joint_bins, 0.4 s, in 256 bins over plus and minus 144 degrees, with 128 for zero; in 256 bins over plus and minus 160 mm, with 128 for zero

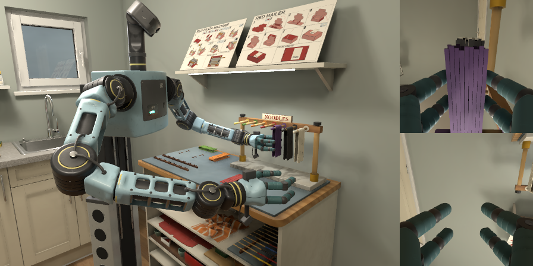R joints 18 56 -39 93 1 22 -37, 588 -211 1092, 75 66 0, -66 75 0, 36, tips 18 -26 131, 19 26 131, -19 26 131, -19 -26 131. L joints -10 50 -5 91 -15 30 -29, 550 331 1064, 86 -52 1, 52 86 1, 35, tips 19 25 131, 19 -26 131, -19 -25 131, -19 26 131. Torso joints 840. Base. Camera 584 -904 1368, -30 93 -20, 95 30 -2

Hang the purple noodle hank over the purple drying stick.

128 128 128 128 128 128 128 82 128 128 128 128 128 128 128 128 128 128 128 128 128 128 128 128 128 128 128 46 128 128 128 128 128 128 128 128 128 128 128 128 128 128 128 128
